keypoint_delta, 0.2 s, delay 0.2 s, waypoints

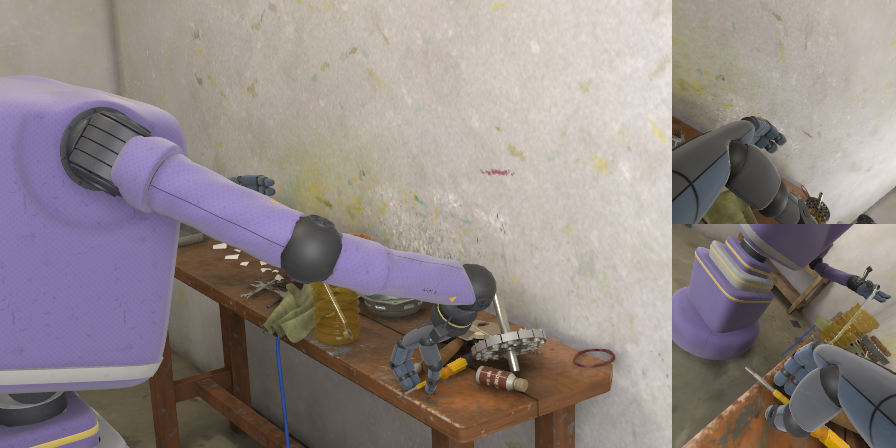R 94 734 1663, 0 100 1, -73 0 68, 24, tips 17 20 105, 26 60 107, 7 60 107. L -205 520 2139, 59 -1 -81, -81 2 -59, 83, tips 17 11 104, 26 -92 107, 7 -92 107. Camera 1369, -1 27 96, 100 6 0

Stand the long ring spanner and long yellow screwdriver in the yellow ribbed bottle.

R499504499484501516518501485t500506500i500491500m500491500 L501501500499500499499500499
